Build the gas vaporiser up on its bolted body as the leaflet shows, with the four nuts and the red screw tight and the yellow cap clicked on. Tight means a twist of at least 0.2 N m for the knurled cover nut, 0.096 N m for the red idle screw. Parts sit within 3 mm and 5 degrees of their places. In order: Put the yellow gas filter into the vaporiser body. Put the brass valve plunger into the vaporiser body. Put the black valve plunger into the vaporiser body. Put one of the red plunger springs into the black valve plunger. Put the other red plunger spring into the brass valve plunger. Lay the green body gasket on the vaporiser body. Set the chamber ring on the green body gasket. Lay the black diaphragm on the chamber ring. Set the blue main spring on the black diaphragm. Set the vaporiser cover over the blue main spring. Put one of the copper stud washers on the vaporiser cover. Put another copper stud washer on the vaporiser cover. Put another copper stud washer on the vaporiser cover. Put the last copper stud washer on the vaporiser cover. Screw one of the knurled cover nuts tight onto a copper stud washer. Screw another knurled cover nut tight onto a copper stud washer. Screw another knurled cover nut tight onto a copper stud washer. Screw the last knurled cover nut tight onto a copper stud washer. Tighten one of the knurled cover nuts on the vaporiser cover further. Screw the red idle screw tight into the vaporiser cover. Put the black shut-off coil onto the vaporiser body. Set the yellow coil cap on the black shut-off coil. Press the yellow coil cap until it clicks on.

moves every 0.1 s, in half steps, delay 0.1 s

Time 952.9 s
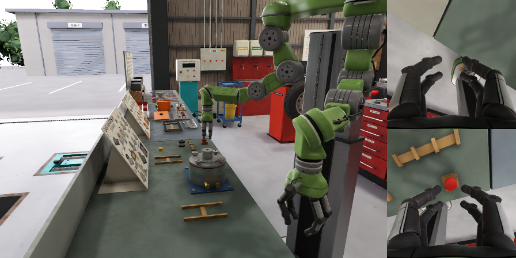C516 R521617620500600500512500599037t519474647i518527647m482526647r482474647e584545576 L570606394500600500435500576037t519527646i518474647m482474647r482527646e620541453

hold
R500514500
R498528500
R498530500
R498522500500500502500
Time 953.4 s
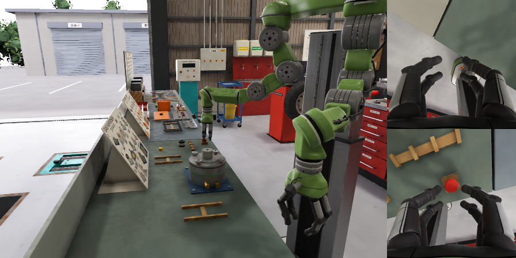C516 R521620620501600500512500599037t519474647i518527647m482526647r482474647e583546577 L570606394500600500435500576037t519527646i518474647m482474647r482527646e620541453

R502512500
hold
hold
hold
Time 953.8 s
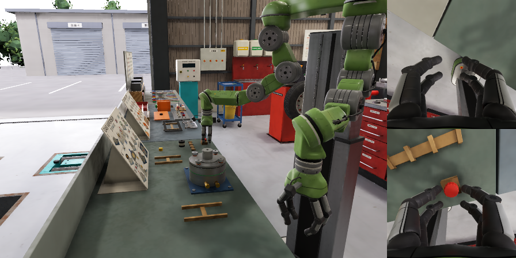C516 R521623620500600500512500599037t519474647i518527647m482526647r482474647e583547577 L570606394500600500435500576037t519527646i518474647m482474647r482527646e620541453

Rt500504500i500496500m500497500r500503500
Rt500506500i500494500m500494500r500506500
Rt500506500i500494500
Rt500506500i500494500m500494500r500506500
